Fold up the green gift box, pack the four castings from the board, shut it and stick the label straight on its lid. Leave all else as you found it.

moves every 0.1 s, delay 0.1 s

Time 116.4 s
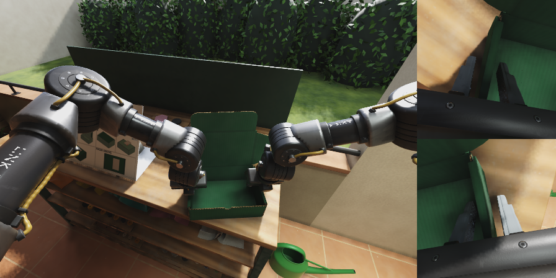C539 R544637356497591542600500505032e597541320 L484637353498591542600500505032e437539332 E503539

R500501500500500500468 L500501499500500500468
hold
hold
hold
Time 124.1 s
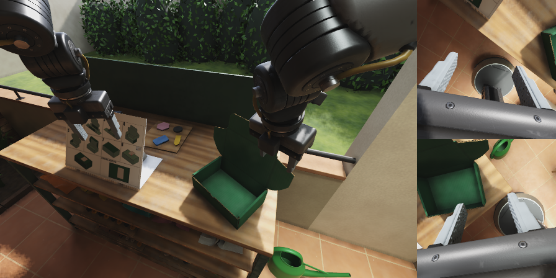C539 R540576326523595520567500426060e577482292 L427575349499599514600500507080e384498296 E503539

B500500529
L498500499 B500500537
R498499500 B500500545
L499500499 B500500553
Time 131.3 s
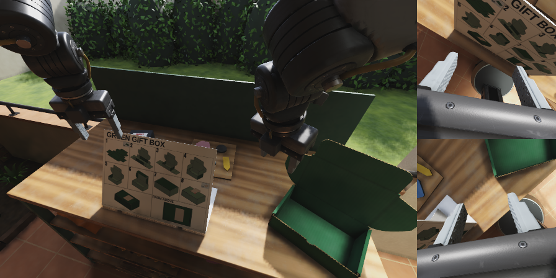C539 R541576326523595520567500426060e575482294 L428575349499599514600500507080e382498293 E503539

L500500499 B500500421
B500500422
B500500425
B500500429
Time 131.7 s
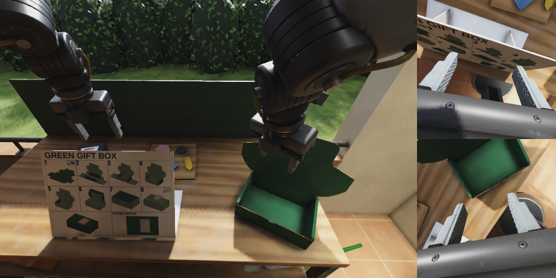C539 R541576326523595520567500426060e575482294 L428575349499599514600500507080e383498293 E503539

B500500432
B500500434
B500500439
B500500443
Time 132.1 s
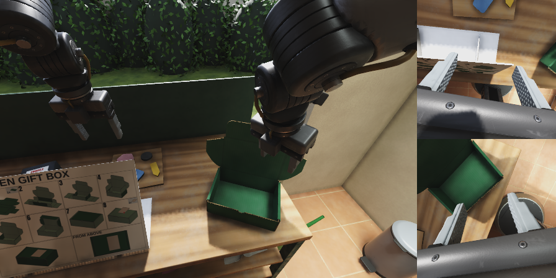C539 R541576326523595520567500426060e575482294 L428575349499599514600500507080e383498294 E503539

L499499499 B500500448
R499500500 B500500452
L499500499 B500500457
B500500463
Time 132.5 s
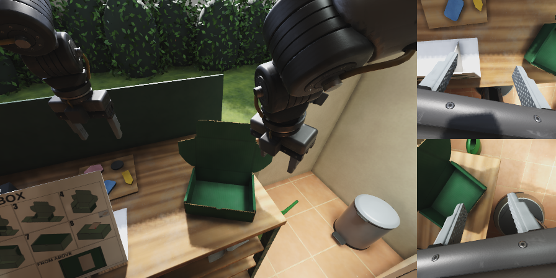C539 R541576326523595520567500426060e576482293 L428575349499599514600500506080e383498295 E503539

B500500468
B500500474
R499499500 B500500479
L499500499 B500500485
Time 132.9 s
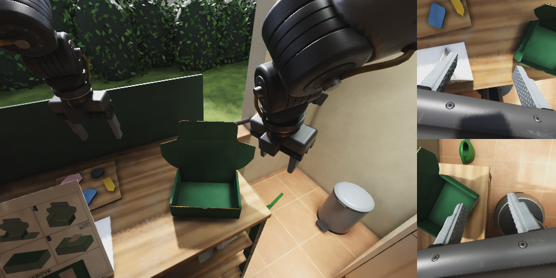C539 R541576326523595520567500426060e576482293 L428575349499599514600500507080e384498295 E503539

R498500500 L498500499 B500500491
hold
hold
hold
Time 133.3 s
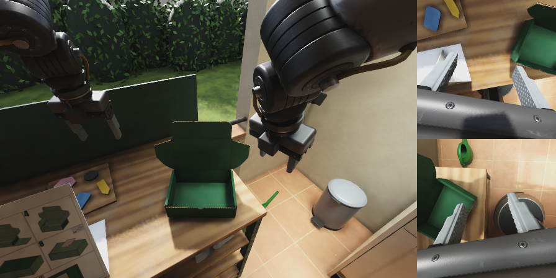C539 R540576326523595520567500426060e577482292 L427575349499599514600500507080e384498296 E503539

hold
hold
L483513505500501500500
L465526511499503500500
L455533514499503500500
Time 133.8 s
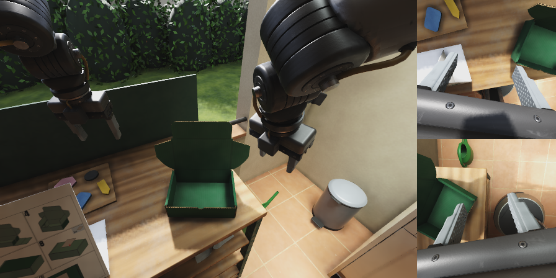C539 R540576326523595520567500426060e576482292 L425577349499599514600500506080e382500296 E503539

L454532514499503500500
L456533512499503500500
L459534510499503500504e483521498
L461537506500503501500e482526498
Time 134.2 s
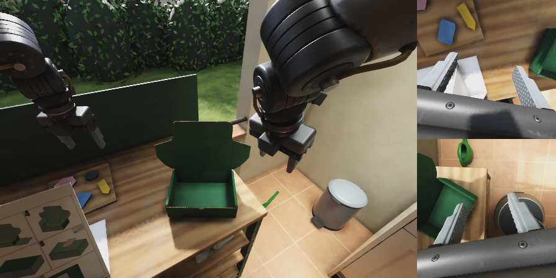C539 R540576326523595520567500426060e577482292 L407591355500599512600500501080e374510296 E503539

L462539502500503501500e479532497
L464543497499503500500
L467545493499503500500e479535493
L470546490499503500500e480535491
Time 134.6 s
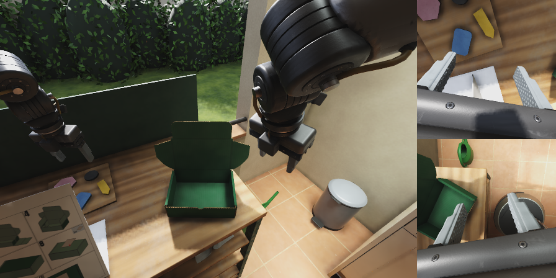C539 R540576326523595521567500426060e577482292 L391607356500599510600500497084e366522295 E503539

L472545489500503500500e481537490
L472545489500503500500e483535489
L473543489499503500500e486533490
L482528493
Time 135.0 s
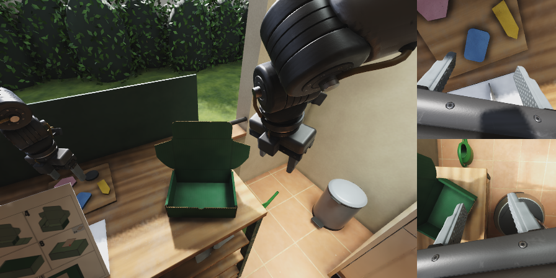C539 R540576326523595520567500426060e577482292 L378626352501600509600500492084e358537292 E503539

hold
L501500500501500501500
hold
hold
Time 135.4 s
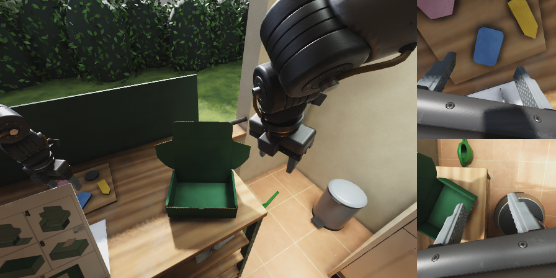C539 R540576326523595520567500426060e577482292 L374634350501600509600500490084e357542290 E503539

hold
L499500500
hold
L501500501
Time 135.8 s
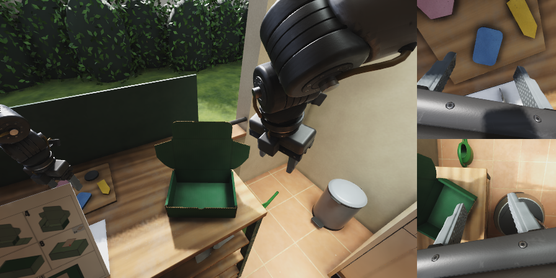C539 R540576326523595520567500426060e577482292 L374634350501600509600500491084e356542290 E503539

hold
hold
hold
hold
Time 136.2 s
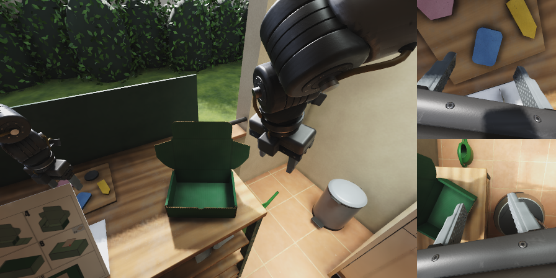C539 R540576326523595520567500426060e577482292 L374634351500600509600500491084e356542290 E503539

L500521500500500500496
L500542499500501500500e501524505
L500553499e504530509
L499550500
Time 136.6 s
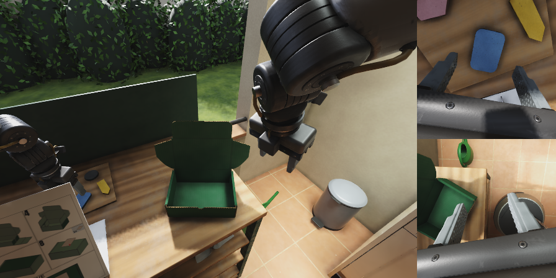C539 R540575326523595520567500426060e577481292 L374644351501600509599500490080e357546292 E503539

L500537500
L500522499
L501507499
L501501499
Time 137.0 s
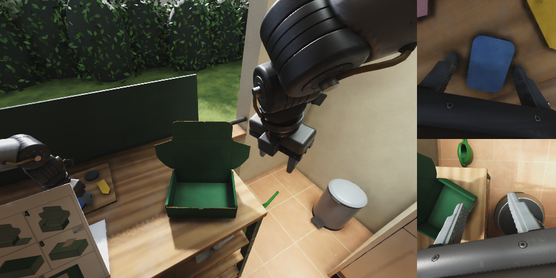C539 R540576326523595520567500426060e577482292 L374658350501600508599500490080e359555295 E503539

hold
L500500500500500500460
L500500500500500500460
L500500500500500500460
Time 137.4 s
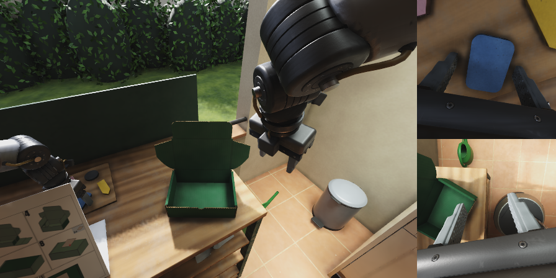C539 R540576326523595520567500426060e577482292 L374658350501600509599500490079e359555295 E503539

L500500500500500500460
L500500500500500500460
L500500500500500500490
L500496500500500500490
L501478500500500500490
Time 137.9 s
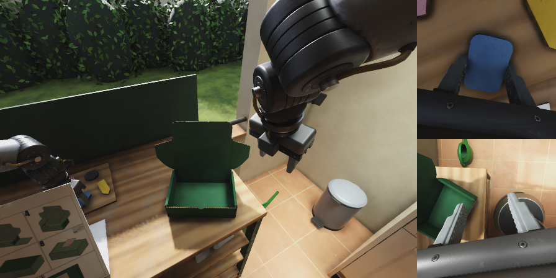C539 R540576326523595520567500426060e577482292 L374658351501600509599500490053e359555295 E503539

L503458501500501500500
L512455503500505500500
L524465506500510500500
L536480510499515500500
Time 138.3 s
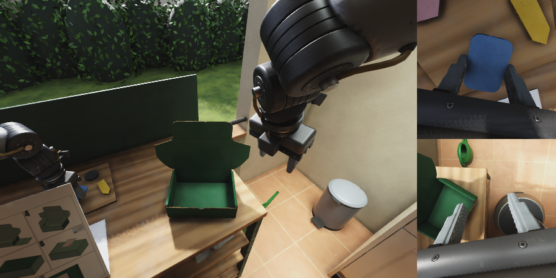C539 R540576326523595520567500426060e577482292 L376645351501600509599500487053e358549293 E503539

L543490513499518500500
L546496514500519500500e522491525
L547497512500519500500e523493525
L547496510500519500500e523496524
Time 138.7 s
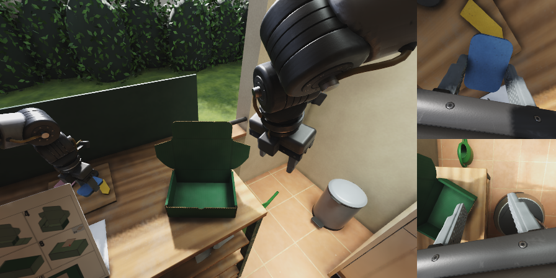C539 R540576326523595520567500426060e577482292 L392640355503600508593500464053e364545300 E503539

L547496507500519499500e523496522
L547498502500519499500
L547498498500519500500
L547498493500519500500
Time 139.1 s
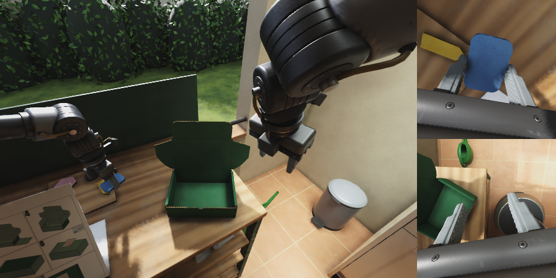C539 R540576326523595520567500426060e577482292 L412639358505600507580500440053e374544310 E503539

L548499490500519500500
L547500488500519500500
L547500488500519499500
L547499489500519499500e528496516
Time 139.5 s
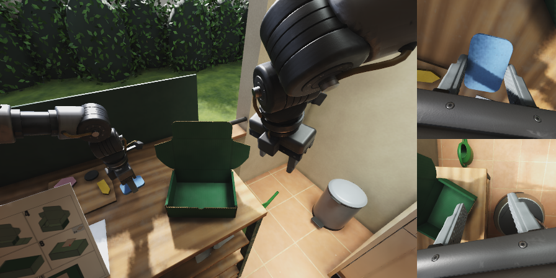C539 R540576326523595520567500426060e577482292 L431638355506600505560500420053e384543317 E503539

L547498490500519500500
L547497492500519500500
L547497495500519500500
L547496497500519500500
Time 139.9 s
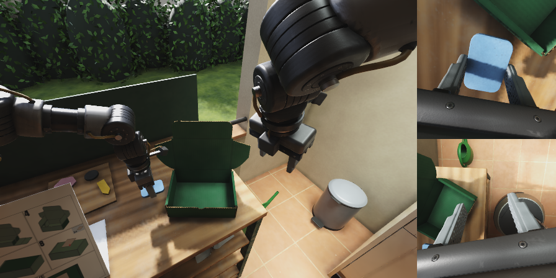C539 R540576326523595520567500426060e577482292 L451638351508600503536500407053e397542324 E503539

L547495498500519500500
L547495499500519499500
L545495499500518499500
L529497499500511500500
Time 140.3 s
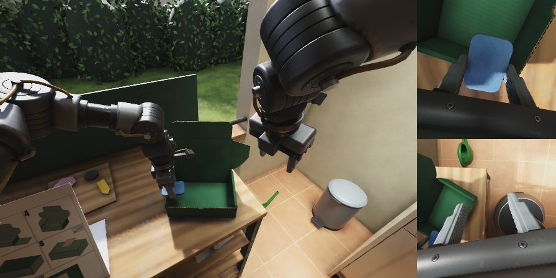C539 R540576326523595520567500426060e577482292 L471636350509600501509500400053e413541330 E503539

L511498500500504500500
hold
hold
hold
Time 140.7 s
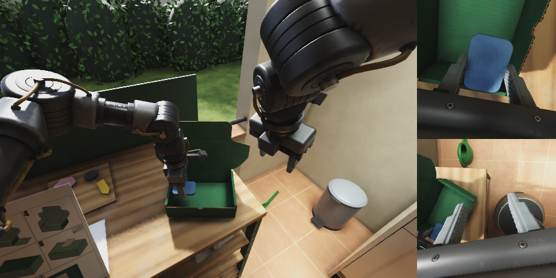C539 R540576326523595520567500426060e576482292 L478635350509600500499500400053e420540331 E503539

L500520500e504511502
L501541499e506525504
L500553499
L500548501
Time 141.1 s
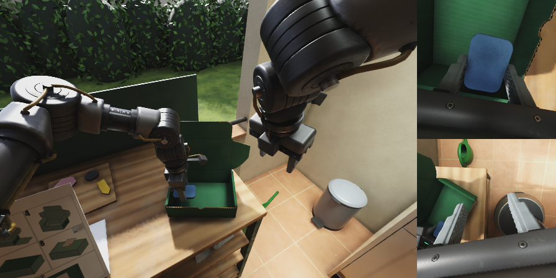C539 R540576326523595521567500426060e577482293 L478644350509600499499499400053e421545332 E503539

L499535500
L500520499501500500514
L500508499501500500511
hold
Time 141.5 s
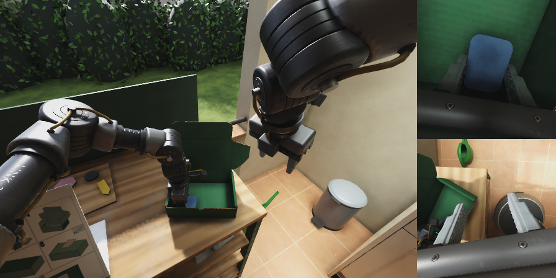C539 R540576326523595520567500426060e577482292 L478659350509600500499500400053e424557332 E503539

hold
L500496500
L500476501
L499454500
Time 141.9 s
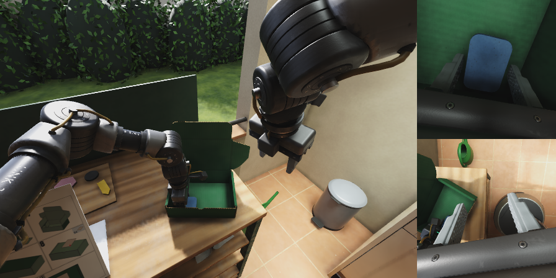C539 R540576326523595520567500426060e577482293 L478660349509600500499500400064e423557332 E503539

L495443500
L491446499500499500500
L486464500499492500500
L483483501499485500500
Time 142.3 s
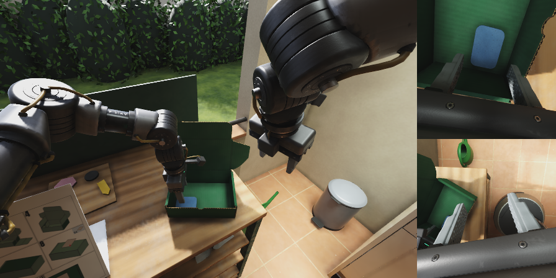C539 R540576326523595520567500426060e577482293 L476639350509600501499501400064e418543331 E503539

L479497501499481501500
L476502501500480500500
L475504500500480500500e479502494
L473505500500480500500
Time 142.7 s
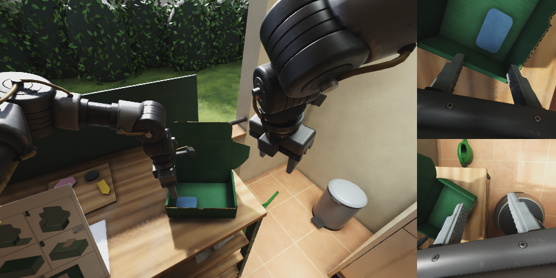C539 R540576326523595520567500426060e577482292 L468635350509600502524500403064e410541329 E503539

L473505501500479500500
L473505501500479500500
L473504502500480500500
L472503503500480500500
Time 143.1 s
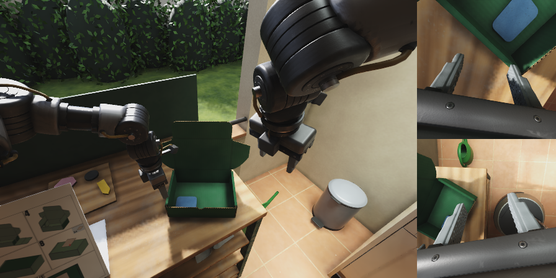C539 R540576326523595520567500426060e577482292 L457637350508600505552500414064e401542326 E503539

L472502503500480501500
L473501504500480501500
L474500506500480500500
L473499507500480500500
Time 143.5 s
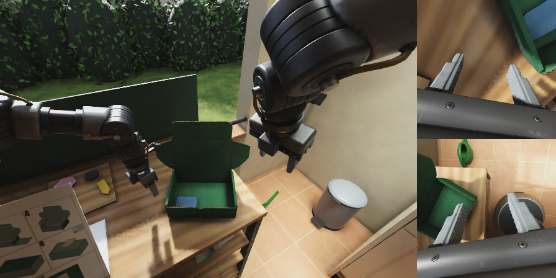C539 R540576326523595520567500426060e577482292 L446638352506600507574500433064e392544322 E503539

L473499507500480500500
L473498507500480500500
L473498507500480500500e486497491
L474498508500480500500
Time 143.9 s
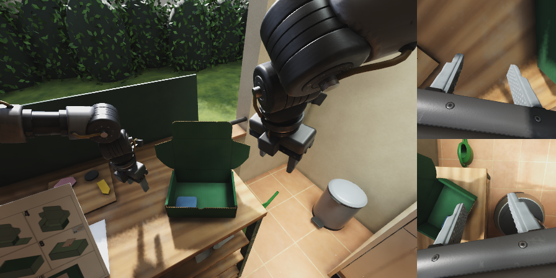C539 R540576326523595520567500426060e577482292 L434637355504600508590500457064e385545318 E503539

L474498508500480500500
L473498507500480500500
L473498507500480501500
L473498507500480501500
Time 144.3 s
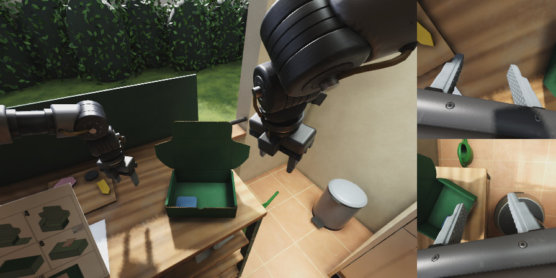C539 R540576326523595520567500426060e577482292 L423637358502600509599499484064e380544315 E503539

L473498508500480500500
L473498508500480500496
L473498507500479500500
L474498507500480500500
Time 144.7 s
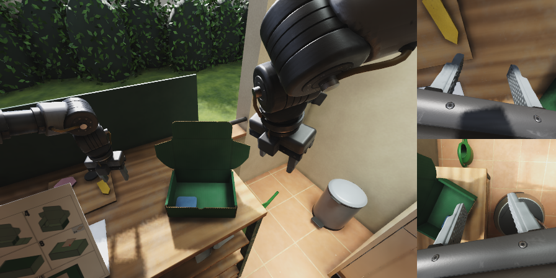C539 R540576326523595520567500426060e577482292 L412636361499600508599500514064e376545312 E503539

L473497507500480501500
L474497508500480501500
L474497508500480500500
L474497508500480500500
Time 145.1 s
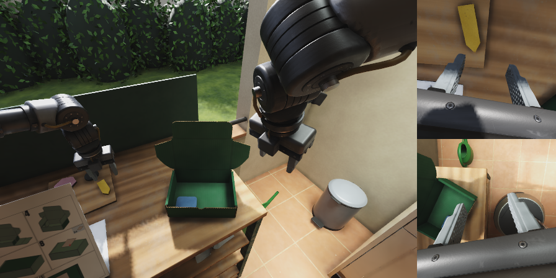C539 R540576326523595520567500426060e577482292 L401635365496600508591500542060e374546311 E503539

L473497508500480501500
L475497507500481501500e500498500
L484498504501488500500e500498500
L495498502
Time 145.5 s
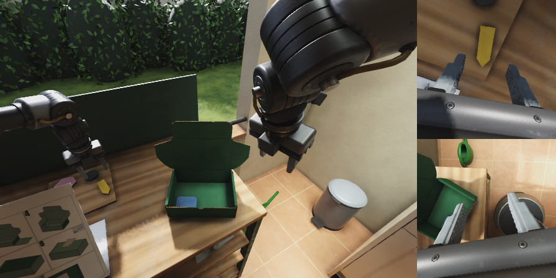C539 R540576326523595521567500426060e577482292 L390634368494600506575500566060e374546310 E503539

hold
hold
hold
hold
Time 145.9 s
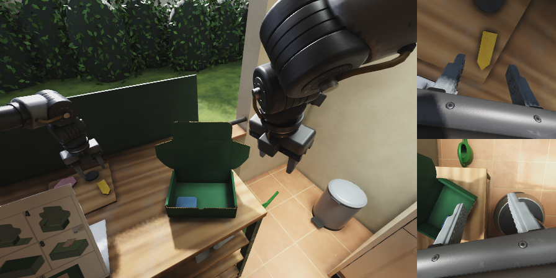C539 R540576326523595520567500426060e577482293 L389634368494600507573500569060e373546310 E503539

hold
hold
L501500500
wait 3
L501521499500500500496
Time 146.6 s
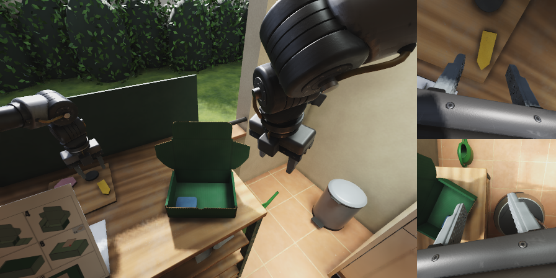C539 R540576326523595520567500426060e577482293 L389634368494600507573500569060e373546310 E503539

L503542498
L503554498
L502551499
L501537500
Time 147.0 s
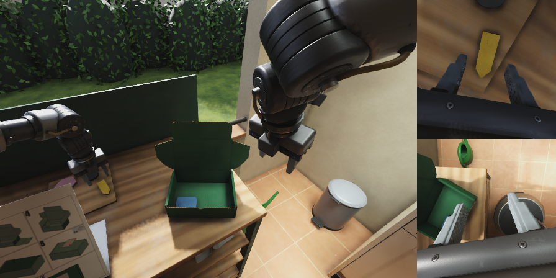C539 R540576326523595521567500426060e577482293 L390648368494600506573500569056e375554312 E503539

L501520499
L501508499
hold
L500500500
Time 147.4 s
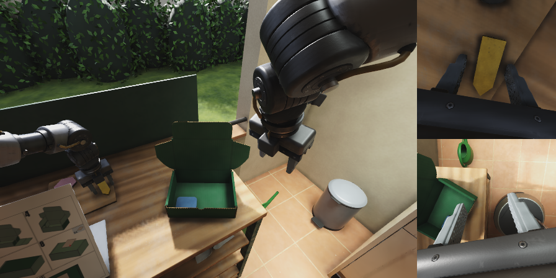C539 R540576326523595520567500426060e577482293 L390659368494600506573500569056e376560312 E503539

L500500500500500500460
L500500500500500500460
L500500500500500500460
L500500500500500500460
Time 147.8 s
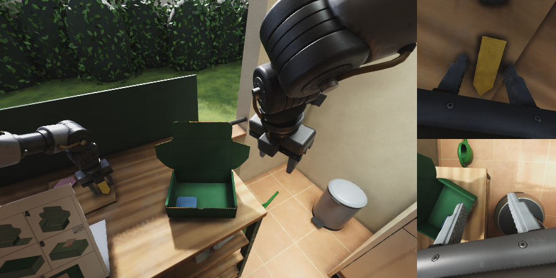C539 R540576326523595520567500426060e577482293 L390659368494600506573500569046e376560312 E503539

L500500500500500500468
hold
L500496500
L500477500
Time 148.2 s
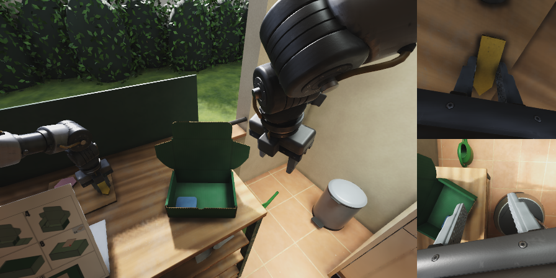C539 R540576326523595520567500426060e577482293 L390659368494600506573500569028e376560313 E503539

L504458499e493472497
L517453494500497500500
L531463487499493500500
L544477483499490500500e507485505
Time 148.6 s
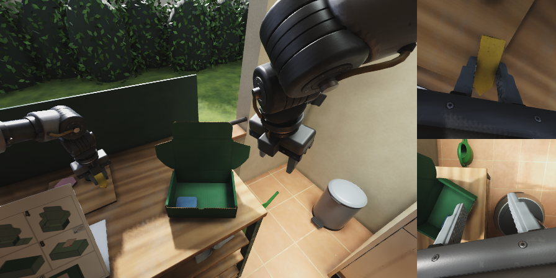C539 R540576326523595520567500426060e577482293 L394643366494600507571499571028e374552311 E503539

L551489482499489500500e515487511
L553496482499489500500e519493514
L554498482500489500500e525493517
L554499481500489500500e528492518
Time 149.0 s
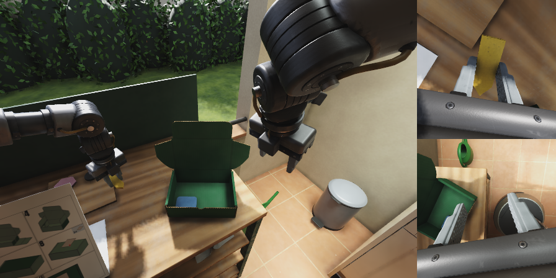C539 R540576326523595520567500426060e577482292 L415638359493600506559500581028e379546315 E503539

L554499482499489500500e531495519
L554500482499489499500e536493519
L555500483500488500500e540491519
L554499486500488500500e544492518
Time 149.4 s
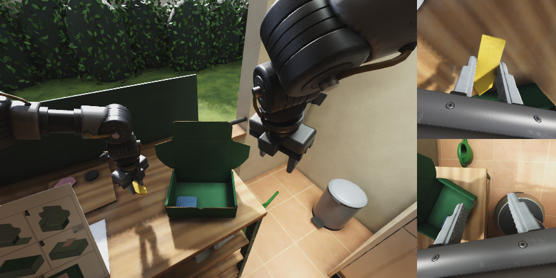C539 R540576326523595520567500426060e577482292 L437638351492600504545500589028e392544322 E503539

L556499489499488500500e548491517
L556498493499489500500e552493515
L556497496500489500500e551497512
L556497498500489499500e550502509
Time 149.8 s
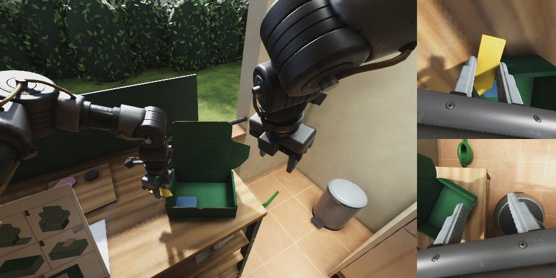C539 R540576326523595520567500426060e577482292 L460638347491600502530501596028e412540329 E503539

L557497499500489499500e553497506
L557496500501489500500e557493502
L556496499501489500500e556496499
L556497499500489500500
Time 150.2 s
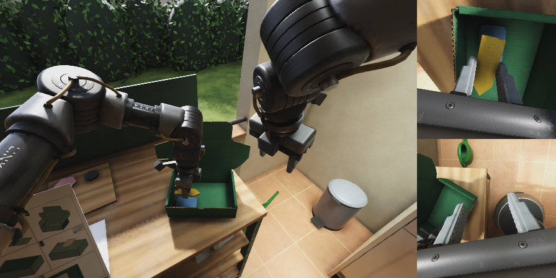C539 R540576326523595520567500426060e577482292 L484636347491600501514500599028e435539332 E503539

L553497499500489499500
L534498499500493499500
L512499500
hold
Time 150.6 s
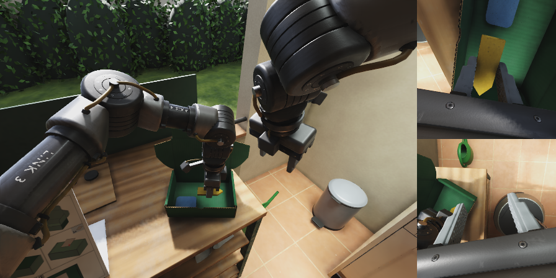C539 R540576326523595520567500426060e576482292 L501635346491600500501500600028e453540330 E503539

hold
hold
hold
L500520500
